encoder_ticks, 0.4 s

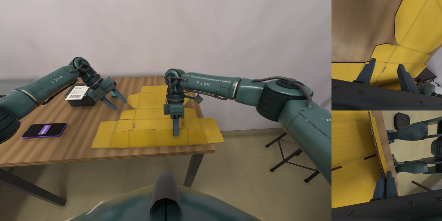R joints 82 12 -94 68 -71 100 -35, 427 -39 51, -50 -2 -86, -86 -4 50, 3. L joints 73 37 -70 55 -73 85 -151, 576 216 67, -8 -56 -83, 27 -81 52, 50. Torso joints 344. Base. Head 0 44. Camera 112 0 476, 72 0 -70, 0 -100 0
2978,2182,983,2825,1240,3184,1649,3,2874,2464,1247,2679,1222,3014,331,50,344,0,0,2048,2048,2549

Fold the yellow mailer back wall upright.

2941,2050,949,2512,1321,3327,1496,0,2875,2466,1246,2682,1219,3012,333,50,345,0,0,2048,2048,2549
